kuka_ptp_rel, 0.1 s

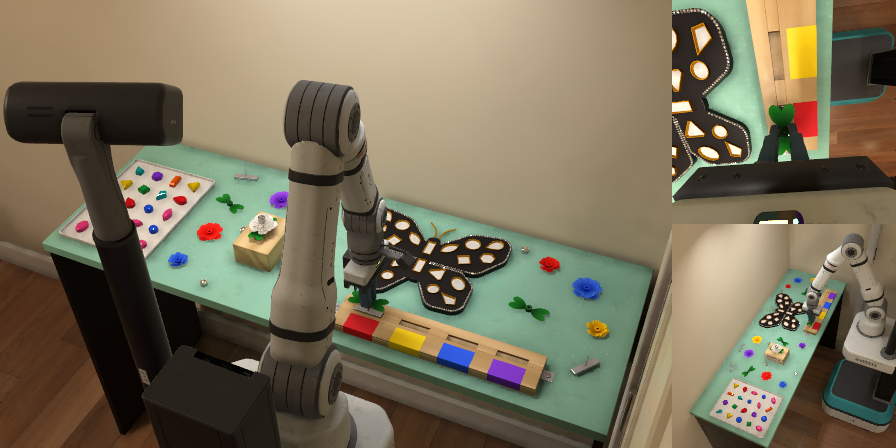R joints -8 21 136 -1 23 -80, 413 49 61, 0 -1 -100, -100 2 0, 14. Torso joints 462. Base. Camera -612 -449 1267, 66 36 -66, 44 -90 -5

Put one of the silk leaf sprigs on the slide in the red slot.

PTP_REL {A1 0.00, A2 0.39, A3 0.01, A4 -0.01, A5 -0.40, A6 0.01}
GRIP(6.6)
